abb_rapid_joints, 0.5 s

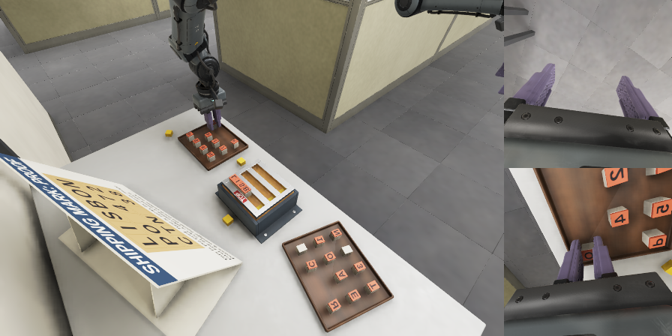R joints -48 72 -85 108 48 -24 -94, -207 -391 27, 0 0 -100, -40 -92 0, 19. L joints 35 -16 -35 72 23 -111 15, 532 -57 217, 0 0 -100, 0 100 0, 94. Torso joints 580. Camera 257 -915 561, -34 57 -74, 87 50 -2
T_ROB_R: MoveAbsJ [-47.6,72.4,-84.9,108.1,48.1,-24.2,-93.5], vmax, fine, tool0;
T_ROB_R: g_MoveTo 19.4;
T_ROB_L: MoveAbsJ [34.9,-16.0,-34.5,72.1,22.9,-110.8,15.4], vmax, fine, tool0;
T_ROB_L: g_MoveTo 94.0;
Set_torso [580.4];

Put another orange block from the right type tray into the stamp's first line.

T_ROB_R: MoveAbsJ [-50.1,78.4,-86.2,114.9,52.2,-23.6,-95.3], vmax, fine, tool0;
T_ROB_R: g_MoveTo 11.7;
T_ROB_L: MoveAbsJ [34.9,-16.1,-34.5,71.9,22.8,-110.7,15.4], vmax, fine, tool0;
